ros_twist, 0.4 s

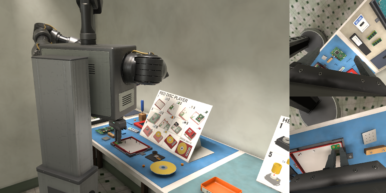R 330 49 30, 0 0 -100, 43 90 0, 13. L 419 334 241, 0 0 -100, 100 9 0, 110. Base. Camera -797 -669 622, 87 43 -25, 44 -90 1

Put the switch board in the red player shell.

right_twist: {linear: {x: -0.001, y: -0.002, z: 0.000}, angular: {x: 0.00, y: 0.00, z: 0.00}}
right_gripper: {position: 0.028}
left_twist: {linear: {x: 0.000, y: 0.000, z: 0.000}, angular: {x: 0.00, y: 0.00, z: 0.00}}
left_gripper: {position: 0.110}
cmd_vel: {linear: {x: 0.000, y: 0.000}, angular: {z: 0.000}}
